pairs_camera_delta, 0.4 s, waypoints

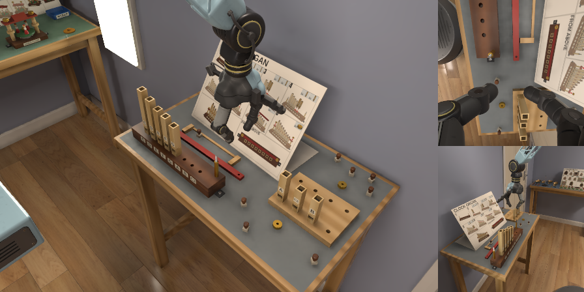R 50 -42 898, 4 70 71, 76 -48 43, 38, tips 0 -32 175, 30 123 159, 0 30 178, -30 124 157. Camera 796, 0 -73 -68

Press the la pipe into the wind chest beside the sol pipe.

position x=+105 y=+59 z=-20 rotation rx=+0.0 ry=+2.0 rz=+1.2 grip=+1 thumb thumb_x=+0 thumb_y=+0 thumb_z=+0 index index_x=+0 index_y=+1 index_z=-2 middle middle_x=+0 middle_y=+0 middle_z=+0 ring ring_x=+0 ring_y=+0 ring_z=+0
